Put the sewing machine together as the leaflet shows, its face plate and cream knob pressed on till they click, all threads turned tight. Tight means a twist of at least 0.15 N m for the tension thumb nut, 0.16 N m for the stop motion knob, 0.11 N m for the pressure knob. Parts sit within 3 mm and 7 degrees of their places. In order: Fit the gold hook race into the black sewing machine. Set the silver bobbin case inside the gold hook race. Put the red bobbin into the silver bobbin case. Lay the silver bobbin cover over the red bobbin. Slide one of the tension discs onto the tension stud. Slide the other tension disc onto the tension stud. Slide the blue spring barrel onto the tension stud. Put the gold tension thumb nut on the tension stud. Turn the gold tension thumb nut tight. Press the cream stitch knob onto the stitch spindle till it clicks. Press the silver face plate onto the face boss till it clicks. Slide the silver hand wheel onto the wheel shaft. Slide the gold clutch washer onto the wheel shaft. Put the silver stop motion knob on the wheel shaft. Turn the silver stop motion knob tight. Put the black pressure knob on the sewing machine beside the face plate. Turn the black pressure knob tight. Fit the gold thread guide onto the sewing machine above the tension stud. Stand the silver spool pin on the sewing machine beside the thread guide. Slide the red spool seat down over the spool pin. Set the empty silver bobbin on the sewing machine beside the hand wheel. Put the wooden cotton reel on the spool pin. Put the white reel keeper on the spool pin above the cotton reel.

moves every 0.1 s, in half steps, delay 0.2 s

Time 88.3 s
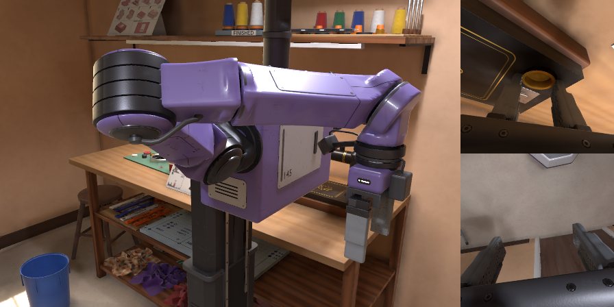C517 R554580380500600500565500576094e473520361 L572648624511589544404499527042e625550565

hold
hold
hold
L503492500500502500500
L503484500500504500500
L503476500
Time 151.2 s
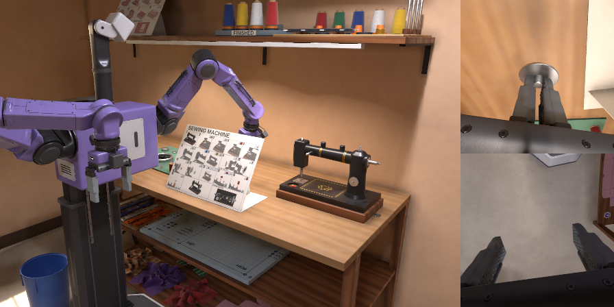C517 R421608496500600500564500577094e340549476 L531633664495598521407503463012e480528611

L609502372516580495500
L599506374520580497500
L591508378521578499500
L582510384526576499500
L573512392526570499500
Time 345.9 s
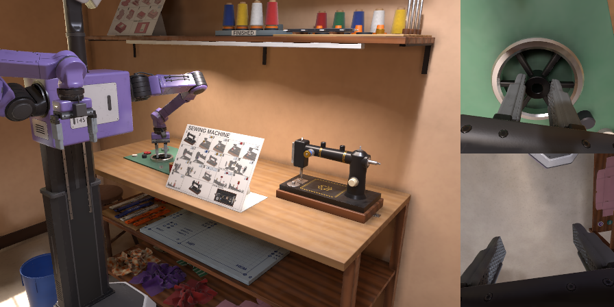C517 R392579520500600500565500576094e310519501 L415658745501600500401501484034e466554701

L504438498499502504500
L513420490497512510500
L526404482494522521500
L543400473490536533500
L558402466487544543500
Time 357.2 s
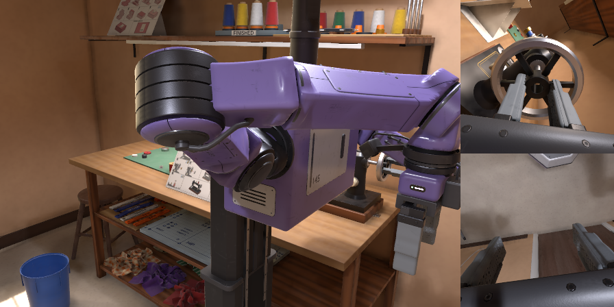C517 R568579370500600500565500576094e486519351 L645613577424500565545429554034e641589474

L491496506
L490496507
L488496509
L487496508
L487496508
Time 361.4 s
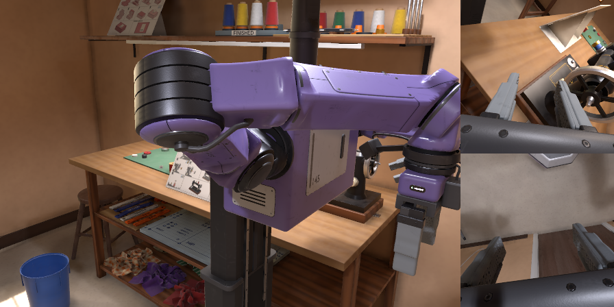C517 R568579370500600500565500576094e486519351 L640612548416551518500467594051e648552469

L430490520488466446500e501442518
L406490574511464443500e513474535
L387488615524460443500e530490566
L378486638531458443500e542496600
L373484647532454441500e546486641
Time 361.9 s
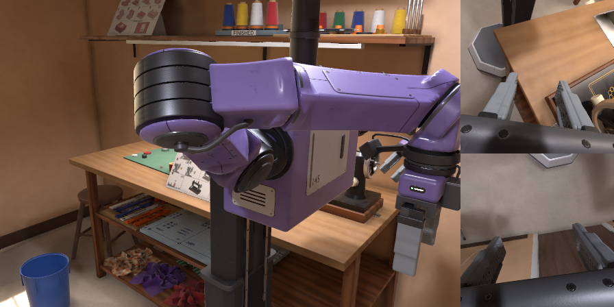C517 R568579370500600500565500576094e486519351 L629611546439579492471487595054e649540474

L372482649531452443500e536478683
L372480649528452443500e518470715
L374480646524452445500e491470734
L386482630520456450500e467476719
L407486603515466461500e460490675
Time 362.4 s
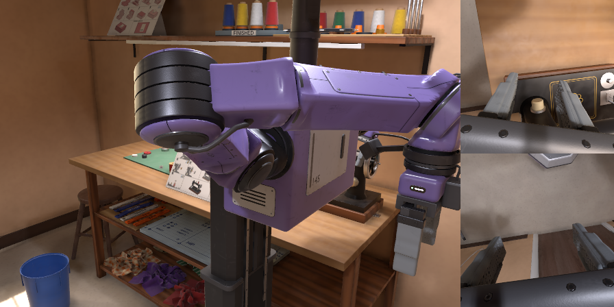C517 R568579370500600500565500576094e486519351 L604607577481598495435491576054e655536509

L435490569509478474500e462498619
L464494538505488486500
hold
hold
hold
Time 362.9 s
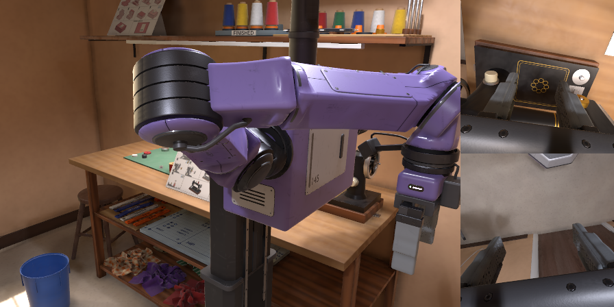C517 R568579370500600500565500576094e486519351 L591605591499600499423500564054e649534533

hold
L499500502
B499500500
B495500500
B489500500
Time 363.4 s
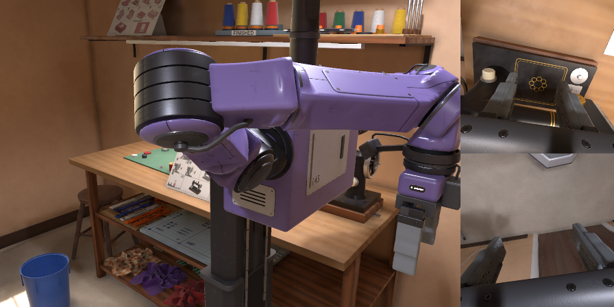C517 R568579370500600500565500576094e486519351 L591605591500600500423500564054e649534533

B482500500
B475500500
B469500500
B464500500
B459500500
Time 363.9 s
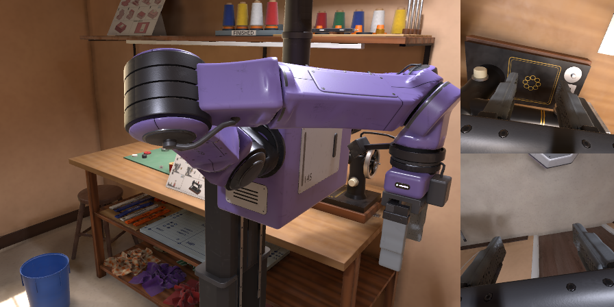C517 R562579375500600500565500576094e479519357 L585605596499600500423500564054e642534540

B454500500
B449500501
B444500501
B439500500
B435500500
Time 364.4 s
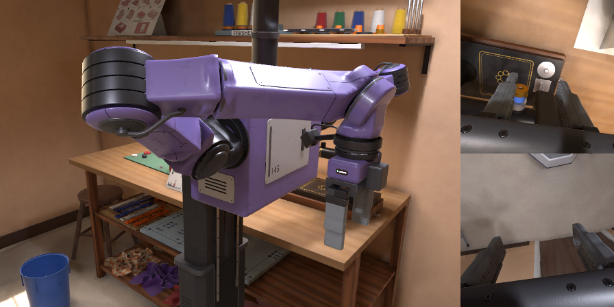C517 R544579390500600500564500576094e460519373 L567605611499600500423500564054e623534556

B432500500
B430500501
B428500500
B425500500
B423500500
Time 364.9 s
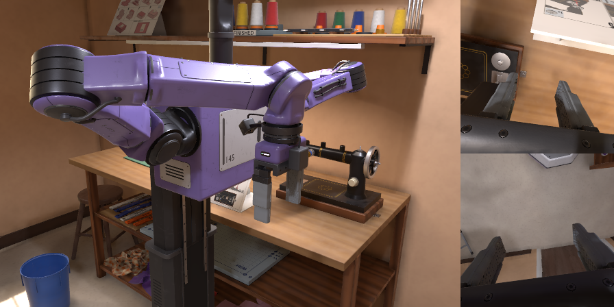C517 R515579415500600500564500576094e433519396 L537605636500600500423500563054e596534578

B422500501
B423500501
B423500500
B423500500
B424500500
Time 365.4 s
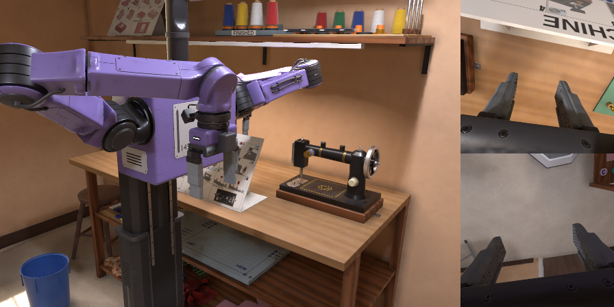C517 R487579439500600500564500577094e403519422 L509605660500600500423500563054e565534604

B425500501
B428500501
B430500500
B434500500
B437500500
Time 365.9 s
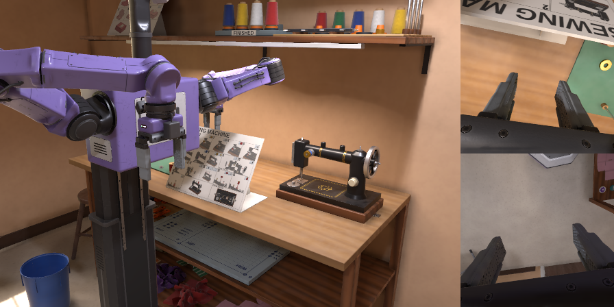C517 R458579464500600500564500577094e374519446 L480605685500600500423500563054e536534629

B441500501
B445500500
B450500500
B455500500
B460500500
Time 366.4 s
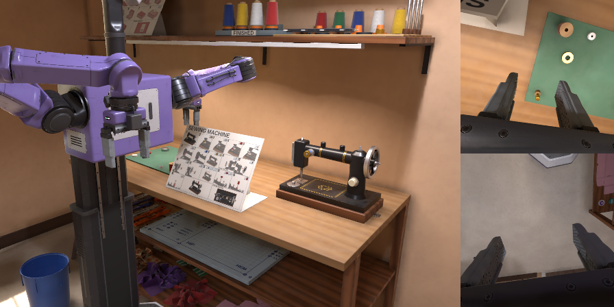C517 R432579486500600500564500577094e351519465 L454605707500600500423500563054e513534649

B466500500
B472500500
B478500500
B483500500
B490500500
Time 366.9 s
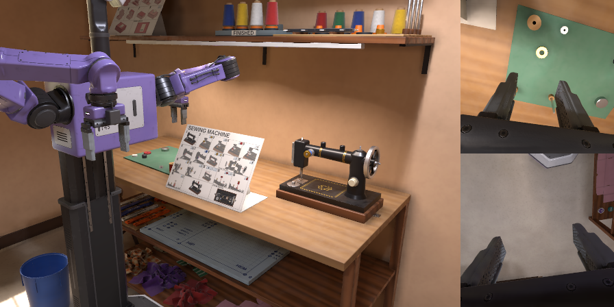C517 R420579496500600500564500577094e338519476 L442605717500600500423500563054e500534659

hold
hold
L502502497
L504516498
L502538501
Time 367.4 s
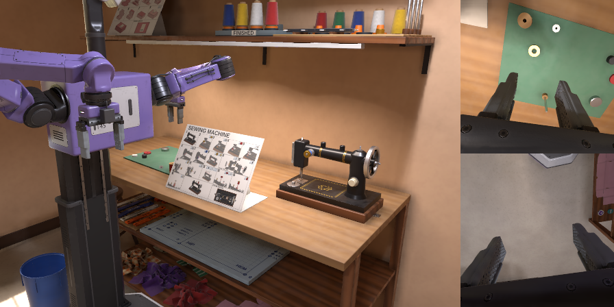C517 R418579498500600500564500577094e336519478 L439605719500600500423500563054e498534661

L504574501
L508608499
L512632497
L514642495
L510640497
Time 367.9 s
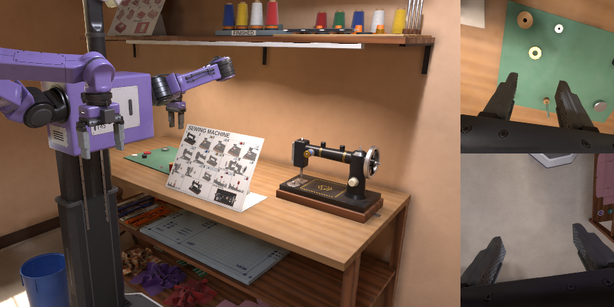C517 R418579498500600500564500577094e336519478 L440617719500600500423500563054e498537664

L507634498
L502624497
L501614498
L501600498
L501584498
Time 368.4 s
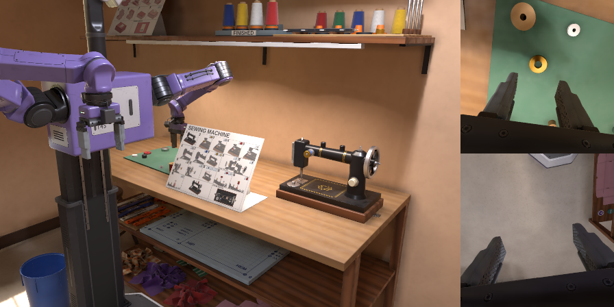C517 R418579498500600500564500577094e336519478 L442643718500600499423500563054e494543673

L500562500
L500542500
L500524500
hold
hold
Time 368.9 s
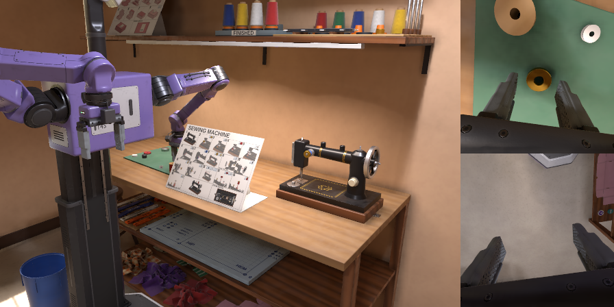C517 R418579498500600500564500577094e336519478 L442658718500600500423500563054e491547678

hold
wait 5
L499508502
L498514503501502498500
L498520503
L498520503
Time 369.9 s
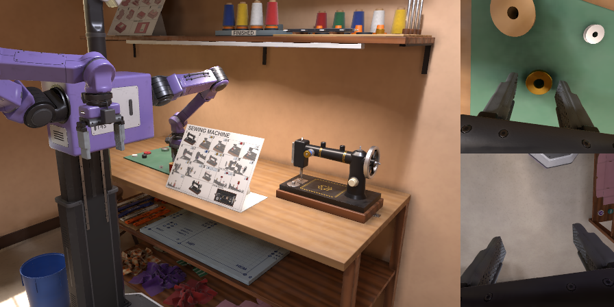C517 R418579498500600500564500577094e336519478 L442659718500600500423500563054e490548679

L498514503
hold
hold
L500500500500500500460
L500500500500500500460
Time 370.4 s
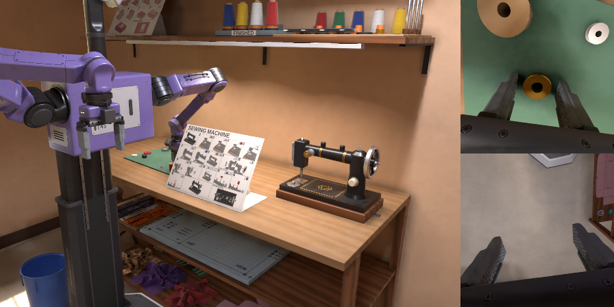C517 R418579498500600500564500577094e336519478 L441662719500600500423500564054e489549681

L500500500500500500463
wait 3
L500494500
L500484500
L500466500
L500446500500502503500
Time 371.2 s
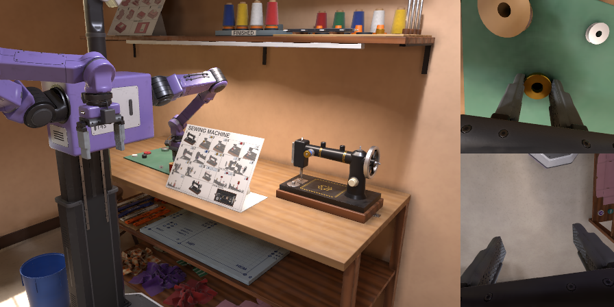C517 R418579498500600500564500577094e336519478 L442661719500600500423500564037e489549680

L501430498500510507500
L507420498496522515500
L512418494495536524500
L516420492493548532500
L523422490491556538500e547488405
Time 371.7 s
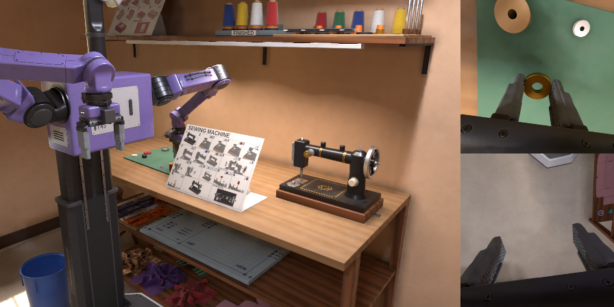C517 R418579498500600500564500577094e336519478 L442649719494600500429496571037e494544672

L527422488488560541500
L531422486487562543500
L534422486487562543500
L539422482486560545500
L543422480486560545500
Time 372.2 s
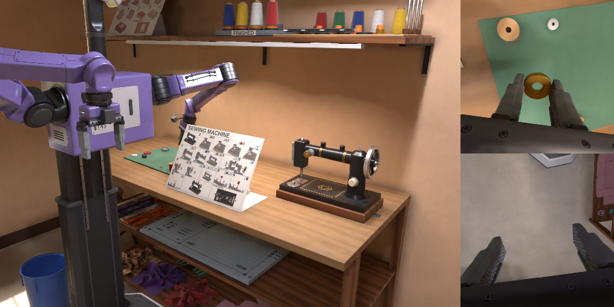C517 R418579498500600500564500577094e336519478 L448633716468595501465488593037e503542653

L549420479485560546500
L554418476483560548500e510526379
L561416473482560549500
L566416470483560552500
L573414468483558552500
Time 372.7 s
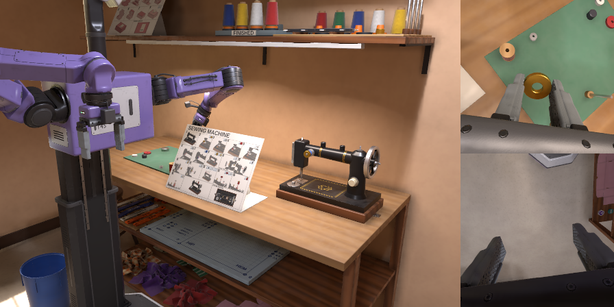C517 R418579498500600500564500577094e336519478 L457618712442581510508493599037e506545630

L577414466481556554500
L584412463481554554500e477522405
L588414461482552557500
L594412459483550558500
L601412457482548559500
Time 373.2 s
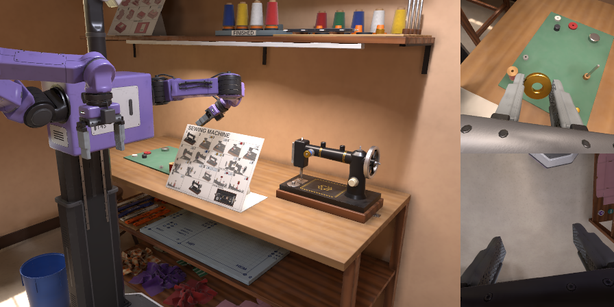C517 R418579498500600500564500577094e336519478 L472601705424559528544515589037e503548610

L607412453484544561500e477512447
L613412451484542561500e478514453
L620412446485540562500e482512464
L628412442487538563500e485514471
L632412440488536564500
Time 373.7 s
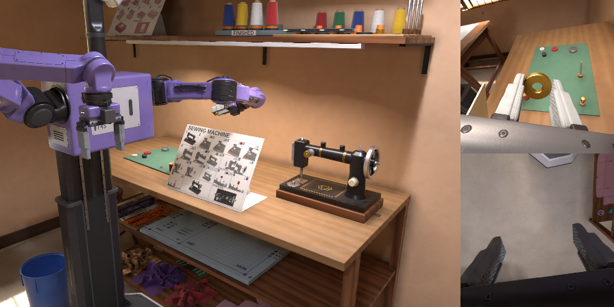C517 R418579498500600500564500577094e336519478 L493584696417531547557544570037e498551599

L629418440491532561500
L607432449494524551500
L580450461496518538500
L547470478497510523500
L523486490
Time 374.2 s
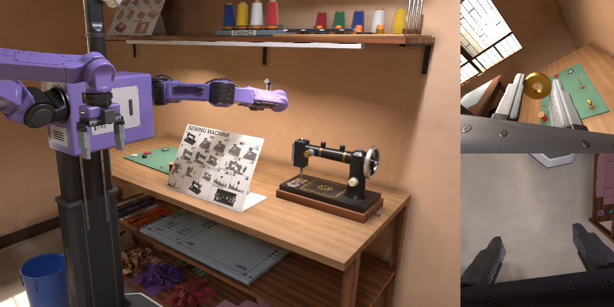C517 R418579498500600500564500577094e336519478 L517568685423502564547569555037e497552596

hold
hold
hold
hold
B503500500
B509500500
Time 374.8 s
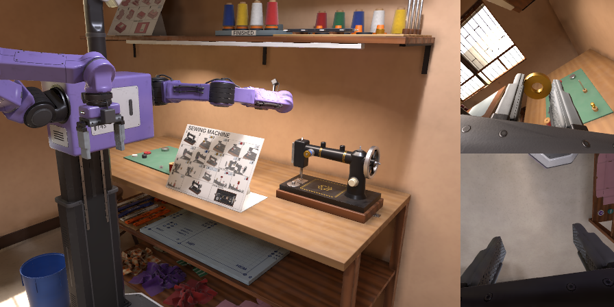C517 R418579498500600500564500577094e336519478 L519567684424500564545571554037e497552597

B516500500
L505500496 B524500500
B531500500
B537500500
B543500500
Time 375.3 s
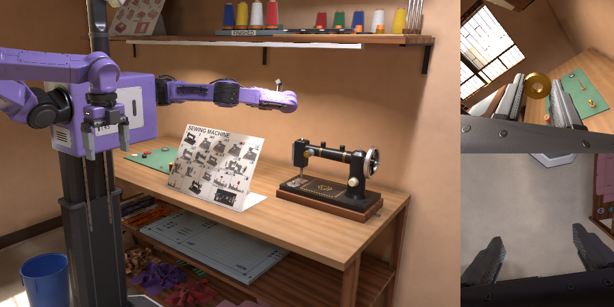C517 R425579492500600500564500577094e343519472 L526567678424500564545571554037e504552591

B549500501
B554500501
B559500501
B563500500
B567500500
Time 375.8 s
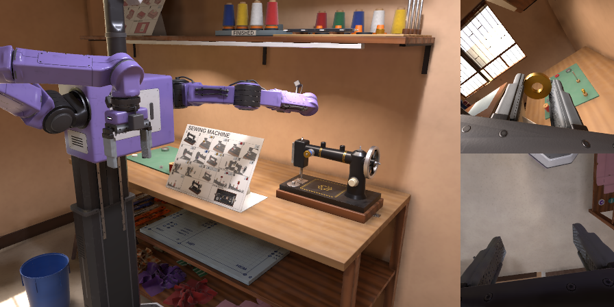C517 R445579475500600500564500577094e363519455 L546567662423500564545571554036e524552574

B570500500
B573500500
B575500500
B576500501
B577500501
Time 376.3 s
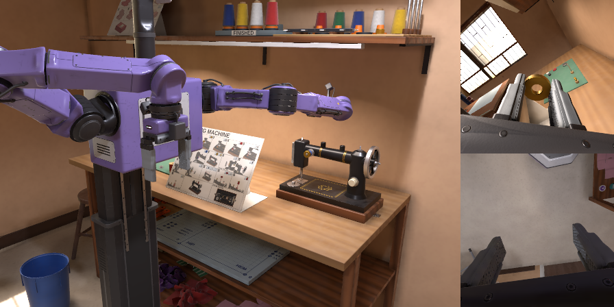C517 R476579449500600500564500577094e391519432 L577567636423500564545571554034e552552551

B577500501
B576500500
B574500500
B573500500
B570500500
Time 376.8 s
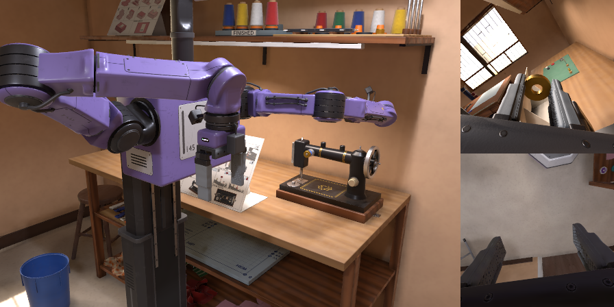C517 R504579426500600500564500577094e422519406 L604567613423500564545571554034e582552526

B567500500
B562500500
B558500501
B553500501
B548500500
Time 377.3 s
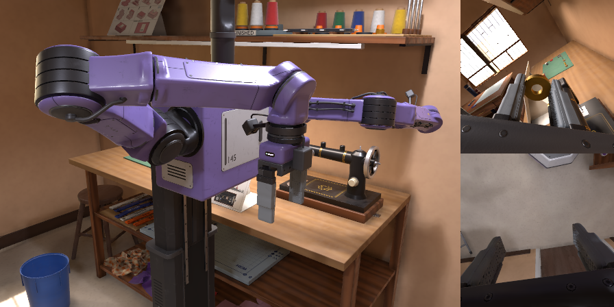C517 R532579403500600500564500577094e448519385 L633567590423500564545571554034e608552504

B542500500
B536500500
B529500500
B522500500
B515500500
